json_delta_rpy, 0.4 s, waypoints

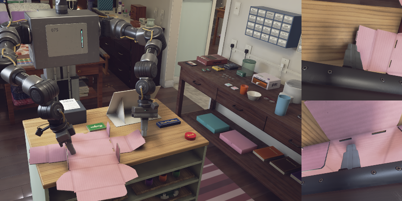R 670 -170 17, 8 34 -94, -98 19 -2, 0. L 701 147 47, 34 -15 -93, -22 -97 8, 0. Base. Camera 1722 -448 771, -77 47 -43, 49 87 7

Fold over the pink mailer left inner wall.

{"right": {"position": {"x": -3.7, "y": -0.1, "z": -15.9}, "rotation": {"roll": -0.2, "pitch": 1.2, "yaw": 0.1}}, "left": {"position": {"x": 3.0, "y": 4.4, "z": 11.1}, "rotation": {"roll": -2.6, "pitch": 0.5, "yaw": -0.9}}, "base": {"forward": -0.1, "left": 0.0, "turn_left": 0.0}}
